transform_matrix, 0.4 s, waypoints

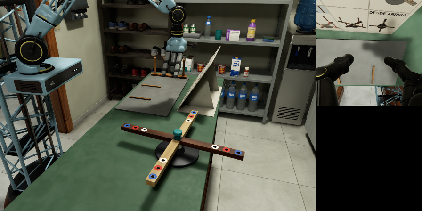R 721 223 186, 0 -3 -100, -11 -99 3, 70, tips 0 -48 176, 30 125 157, 0 45 178, -30 124 157. Base. Camera 883 -958 574, -19 87 -45, 98 21 0
matrix: 0.994 -0.106 0.002 0.721 -0.106 -0.994 -0.027 0.223 0.004 0.027 -1.000 0.186; gripper: 0.070; thumb: 0.000 -0.048 0.176; index: 0.030 0.125 0.157; middle: 0.000 0.045 0.178; ring: -0.030 0.124 0.157
base: 0.000 0.000 0.000

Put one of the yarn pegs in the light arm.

matrix: 0.996 0.090 0.007 0.696 0.091 -0.995 -0.034 0.374 0.004 0.034 -0.999 0.188; index: 0.030 0.126 0.157; ring: -0.030 0.124 0.158
